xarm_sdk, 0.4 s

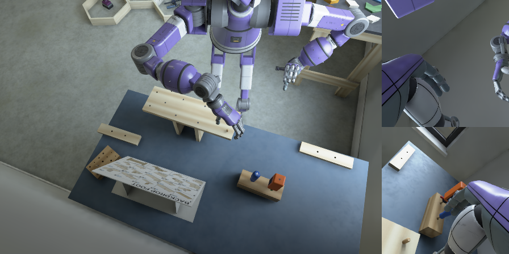R 536 -11 276, 19 -3 -98, 43 90 6, 81, tips 15 -1 124, 21 94 125, 4 95 125, -12 93 122. L 282 232 234, 97 -25 -2, 2 15 -99, 45, tips 15 -17 124, 21 -76 125, 4 -77 125, -13 -76 122. Base. Camera 951 -44 1194, -40 -12 -91, -12 99 -8
right.set_servo_cartesian([535.6, -11.3, 276.1, 176.6, 10.3, 153.6])
right.set_gripper_position(717)
right.move_thumb(15.4, -1.1, 124.3)
right.move_index(20.5, 94.3, 125.0)
right.move_middle(4.1, 95.4, 125.1)
right.move_ring(-12.5, 93.3, 121.7)
left.set_servo_cartesian([282.0, 231.6, 234.0, -91.0, 8.9, -104.7])
left.set_gripper_position(395)
left.move_thumb(14.7, -17.0, 123.8)
left.move_index(20.8, -76.4, 125.5)
left.move_middle(4.0, -76.6, 125.3)
left.move_ring(-12.8, -76.5, 121.5)
base.move(0.0, 0.0, 0.0)

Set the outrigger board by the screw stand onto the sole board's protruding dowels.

right.set_servo_cartesian([571.3, -93.8, 251.7, 175.8, 8.3, 141.1])
right.set_gripper_position(680)
right.move_thumb(15.4, 0.9, 124.3)
right.move_index(20.5, 92.3, 125.0)
right.move_middle(4.1, 92.8, 125.1)
right.move_ring(-12.5, 92.6, 121.8)
left.set_servo_cartesian([282.0, 231.4, 234.1, -91.0, 8.9, -104.7])
left.set_gripper_position(396)
left.move_thumb(14.8, -17.1, 123.8)
left.move_ring(-13.0, -76.6, 121.9)
base.move(-0.1, 0.0, 0.0)
